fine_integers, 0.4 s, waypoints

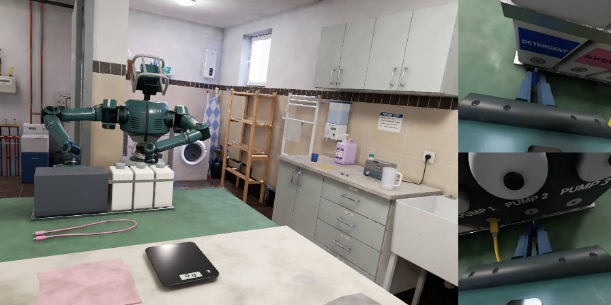R 591 -335 915, 63 11 -77, 18 -98 1, 12. L 528 27 920, 62 10 -78, 16 -99 0, 13. Base. Camera 2071 -132 1405, -93 32 -18, 30 95 10
59086,-33538,91548,-28955,-2664,-10429,1223,52824,2730,92012,-29035,-2428,-10303,1261,0,0,0

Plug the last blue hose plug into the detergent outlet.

60287,-33483,91893,-28916,-2792,-10412,0,54080,2898,92052,-29092,-2443,-10180,0,5,25,2
